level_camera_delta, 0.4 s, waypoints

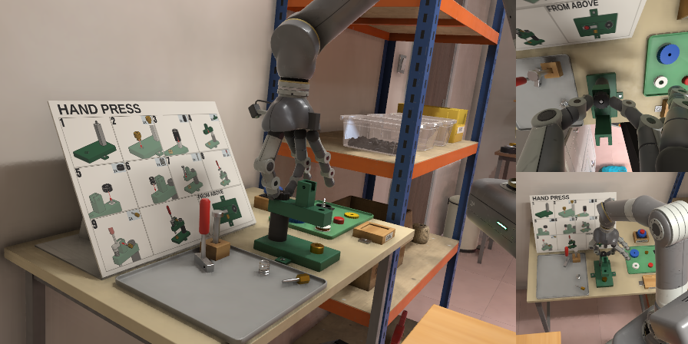R 69 214 893, 0 100 0, 69 0 72, 26, tips 0 -27 175, 30 114 166, 0 22 178, -30 115 164. Camera 343, 2 21 98, 100 -9 0

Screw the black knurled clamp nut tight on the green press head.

R500500500500533500485t500514495i500490506m500479492r500487508
